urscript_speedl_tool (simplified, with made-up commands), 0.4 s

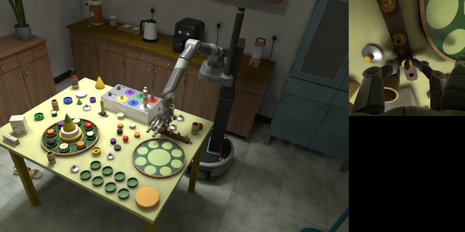R 16 1240 1485, -4 100 -4, -70 -6 -71, 24, tips 0 -25 176, 30 124 158, 0 22 178, -30 124 158. Base. Camera 2133, 5 60 80, 100 -8 0

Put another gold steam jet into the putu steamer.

speedl(in_tool([-0.011, 0.003, -0.095, 0.00, 0.00, 0.01]), a=5)
rq_move(243)
set_thumb([0.000, 0.014, -0.007])
set_index([0.000, -0.024, 0.019])
set_middle([0.000, -0.019, -0.007])
set_ring([0.000, -0.025, 0.018])
set_base([0.000, 0.000, 0.000])
